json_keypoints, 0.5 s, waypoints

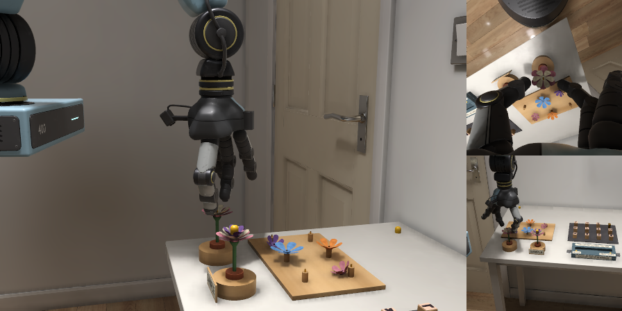R 485 -84 120, 1 3 -100, 35 94 4, 52, tips 0 -38 176, 30 121 161, 0 36 178, -30 123 158. Camera 468 -882 329, 5 98 -17, 100 -6 0
{"arm": {"points": [483.5, -87.7, 240.0, 472.3, -117.2, 118.8, 497.0, -50.1, 121.3], "thumb": [0.0, -38.5, 175.7], "index": [30.3, 120.7, 160.5], "middle": [0.0, 36.4, 177.7], "ring": [-30.3, 122.6, 158.4]}}

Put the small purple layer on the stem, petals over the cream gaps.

{"arm": {"points": [544.5, -50.5, 250.0, 524.8, -75.5, 128.8, 568.8, -18.5, 131.3], "thumb": [0.0, -39.2, 175.7], "index": [30.3, 124.6, 156.9], "middle": [0.0, 36.5, 177.6], "ring": [-30.3, 124.3, 157.2]}}
